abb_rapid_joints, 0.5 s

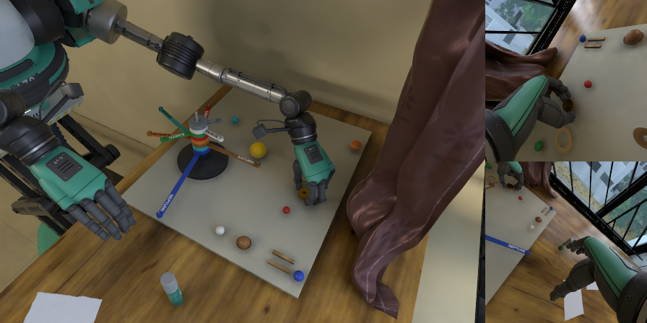R joints 54 37 -37 132 35 -109 54, 462 -119 172, 0 0 -100, 100 0 0, 96, tips 15 -12 123, 21 106 124, 4 106 125, -13 107 122, -28 104 102. L joints 73 18 -37 38 58 -60 -31, 734 207 24, 0 1 -100, -84 55 1, 32, tips 15 -24 124, 24 -71 125, 6 -71 125, -10 -40 66, -21 -39 59. Torso joints 189. Base. Camera 835 -269 641, -34 58 -74, 86 50 0
T_ROB_R: MoveAbsJ [53.9,36.8,-37.4,132.5,34.7,-109.2,54.1], vmax, fine, tool0;
T_ROB_R: g_MoveTo 96.0;
T_ROB_R: Set_thumb [14.9,-12.0,123.1];
T_ROB_R: Set_index [21.1,105.6,124.2];
T_ROB_R: Set_middle [3.9,106.3,125.3];
T_ROB_R: Set_ring [-12.6,106.7,121.6];
T_ROB_R: Set_little [-28.1,104.4,102.2];
T_ROB_L: MoveAbsJ [73.4,17.9,-37.3,38.1,58.2,-59.5,-31.5], vmax, fine, tool0;
T_ROB_L: g_MoveTo 31.9;
T_ROB_L: Set_thumb [15.0,-24.0,124.3];
T_ROB_L: Set_index [23.8,-71.3,125.2];
T_ROB_L: Set_middle [6.1,-70.7,125.0];
T_ROB_L: Set_ring [-10.3,-40.5,66.2];
T_ROB_L: Set_little [-21.4,-39.1,59.4];
Set_torso [189.5];
Set_base [0.0,0.0,0.0];

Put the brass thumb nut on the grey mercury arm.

T_ROB_L: g_MoveTo 22.5;
T_ROB_L: Set_thumb [15.2,-26.0,124.4];
T_ROB_L: Set_index [23.9,-62.6,125.3];
T_ROB_L: Set_middle [7.0,-67.3,125.1];
T_ROB_L: Set_ring [-10.3,-40.5,66.0];
T_ROB_L: Set_little [-21.1,-39.1,59.4];
Set_base [-0.2,0.0,0.0];
